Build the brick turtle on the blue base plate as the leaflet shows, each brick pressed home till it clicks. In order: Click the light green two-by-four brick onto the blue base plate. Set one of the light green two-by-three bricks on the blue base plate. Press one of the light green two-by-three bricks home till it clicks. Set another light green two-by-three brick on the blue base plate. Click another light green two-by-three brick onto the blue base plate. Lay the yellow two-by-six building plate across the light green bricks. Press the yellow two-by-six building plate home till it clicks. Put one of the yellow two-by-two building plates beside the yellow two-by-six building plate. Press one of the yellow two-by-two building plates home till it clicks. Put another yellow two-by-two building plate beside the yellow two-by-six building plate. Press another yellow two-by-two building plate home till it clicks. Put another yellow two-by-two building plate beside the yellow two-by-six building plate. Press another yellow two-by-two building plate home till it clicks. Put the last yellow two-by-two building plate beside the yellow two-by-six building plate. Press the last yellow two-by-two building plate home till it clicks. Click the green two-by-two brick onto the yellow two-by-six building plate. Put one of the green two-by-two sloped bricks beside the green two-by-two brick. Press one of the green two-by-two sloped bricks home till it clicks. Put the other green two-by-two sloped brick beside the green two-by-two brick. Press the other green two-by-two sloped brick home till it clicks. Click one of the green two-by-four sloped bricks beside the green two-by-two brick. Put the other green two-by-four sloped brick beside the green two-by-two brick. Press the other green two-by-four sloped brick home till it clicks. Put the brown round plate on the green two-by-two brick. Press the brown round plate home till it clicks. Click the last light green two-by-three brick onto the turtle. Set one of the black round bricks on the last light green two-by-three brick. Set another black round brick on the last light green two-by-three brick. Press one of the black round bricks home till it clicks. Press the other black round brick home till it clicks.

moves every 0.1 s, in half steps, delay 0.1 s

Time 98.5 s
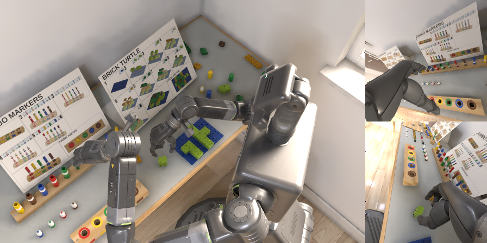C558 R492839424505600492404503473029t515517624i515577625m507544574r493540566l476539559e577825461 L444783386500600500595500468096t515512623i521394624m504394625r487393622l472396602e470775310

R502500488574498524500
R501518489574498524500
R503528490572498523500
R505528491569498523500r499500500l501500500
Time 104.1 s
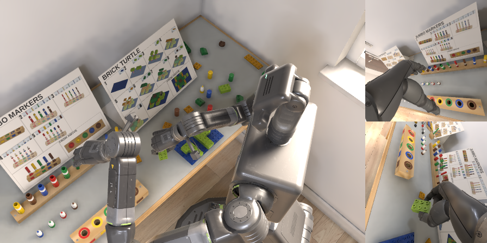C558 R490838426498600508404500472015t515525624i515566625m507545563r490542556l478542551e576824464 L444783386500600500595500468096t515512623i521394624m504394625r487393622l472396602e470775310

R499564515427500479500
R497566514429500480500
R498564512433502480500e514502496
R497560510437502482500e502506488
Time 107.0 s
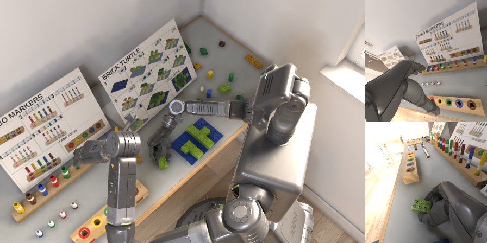C558 R490863427520570432404501472019t516523624i515569625m507545563r490542556l478542551e580825463 L444783386500600500595500468096t515512623i521394624m504394625r487393622l472396602e470775310

Rt500492500i500510500m500499506r500498503l501498504
Ri500509500r500499506l500499503
Ri500507500m499500506r500499504l501498505
Ri500503500m499500506r500500503l500500503
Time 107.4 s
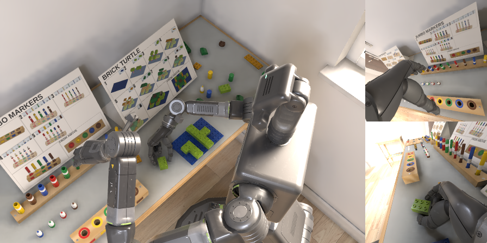C558 R490863427520570432404501472031t516515624i515579625m507544569r490540561l478540555e580825463 L444783386500600500595500468096t515512623i521394624m504394625r487393622l472396602e470775310

Ri499500500r500500502l500500503
Ri500499500r500500502l500500502
Rm500500501r500500502
Rt499500500i500499500m500500501r500500502
Rr500500502l501500501
R500498500r500500502
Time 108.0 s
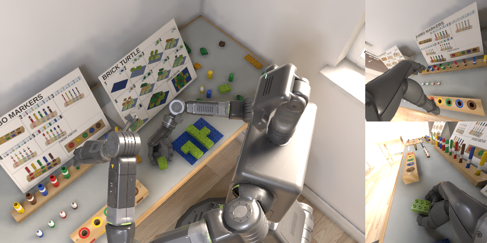C558 R490863427520570432404501472032t515515624i515579625m506544574r490540565l478540558e580825463 L444783386500600500595500468096t515512623i521394624m504394625r487393622l472396602e470775310

hold
Rl500499501
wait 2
R503470499
R503444499
R502452501
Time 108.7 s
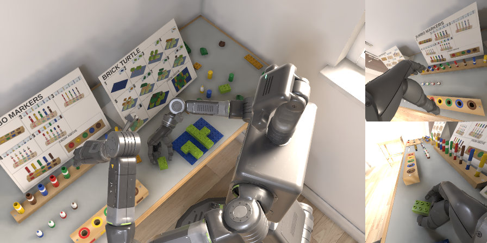C558 R490858427520570432404501472032t515515624i515579625m506544574r490540566l479539560e580824464 L444783386500600500595500468096t515512623i521394624m504394625r487393622l472396602e470775310

hold
hold
hold
R500492496516500504500t500501500
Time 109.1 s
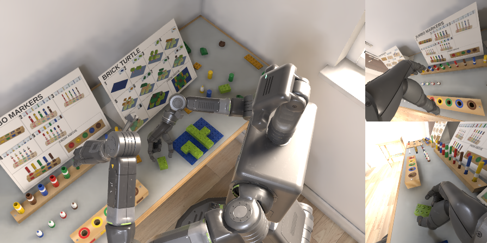C558 R490856427520570432404501472032t515515624i515579625m506544574r490540566l479539560e580824465 L444783386500600500595500468096t515512623i521394624m504394625r487393622l472396602e470775310

R502486492533500511500
R506480489551498516500
R507480488561498517500
R507478483568500521500
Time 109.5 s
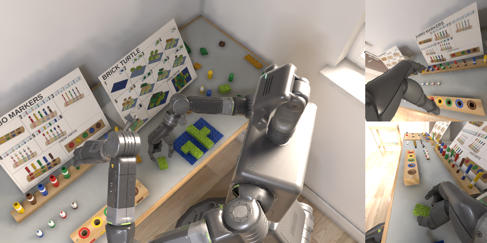C558 R490853427514589457404501472031t515515624i515579625m506544574r490540566l479539560e582823467 L444783386500600500595500468096t515512623i521394624m504394625r487393622l472396602e470775310

R506480480567500522500e501508478
R506484480558500520500
R506490485545500513500
R504496493526500507500
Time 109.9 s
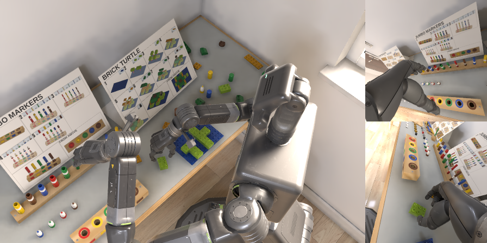C558 R491851424501600496404500472031t515515624i515579625m506544574r490540566l479539560e582825463 L444783386500600500595500468096t515512623i521394624m504394625r487393622l472396602e470775310

hold
hold
hold
hold
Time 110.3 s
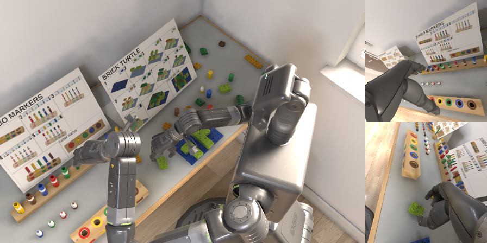C558 R491851424500600500404500472031t515515624i515579625m506544574r490540566l479539560e582825462 L444783386500600500595500468096t515512623i521394624m504394625r487393622l472396602e470775310

hold
R502500501
hold
hold
R500500500
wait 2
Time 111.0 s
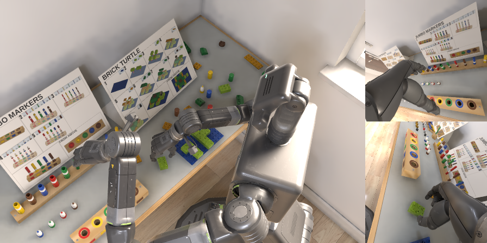C558 R491851425500600500404500472031t515515624i515579625m506544574r490540566l479539560e582825462 L444783386500600500595500468096t515512623i521394624m504394625r487393622l472396602e470775310

R500528500t500505500i500495500
R502556501
R502558501500498500500i500495500
R502536501t500503500i500495500
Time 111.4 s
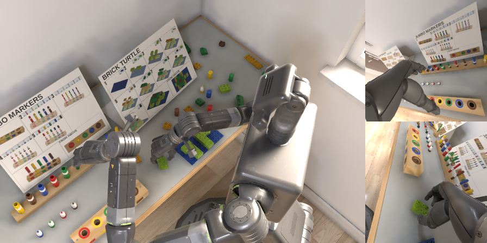C558 R491859425500600500404500472024t515520624i515575625m506544574r490540566l479539560e585825461 L444783386500600500595500468096t515512623i521394624m504394625r487393622l472396602e470775310

Rt500503500i500495500
R503504499t500503500i500495500
Rt500503500i500495500
Rt500503500i500495500
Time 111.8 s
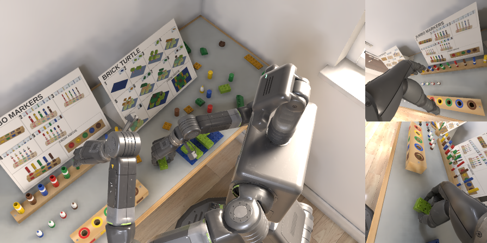C558 R491862425500600500404500471019t515523624i515569626m506544574r490540566l479539560e585825461 L444783386500600500595500468096t515512623i521394624m504394625r487393622l472396602e470775310

R500498500t500503500i500495500
Rt500501500i500498499
Rt501508498i501491497m500500499r500500499l500500499
Rt501517496i502483495m500500497r500500497l501500497
Rt502523494i503479493
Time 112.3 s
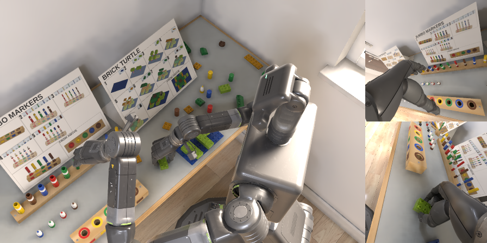C558 R491862425500600500404500471016t515524624i516566625m506544574r490540566l478539559e585826461 L444783386500600500595500468096t515512623i521394624m504394625r487393622l472396602e470775310

Rt502522494m500500497r500500497l501501497
Rt502523494i503479493m500500497r500500497l501500497
R500496500m500500497r500500497
Rm500500497r500500497l500500498
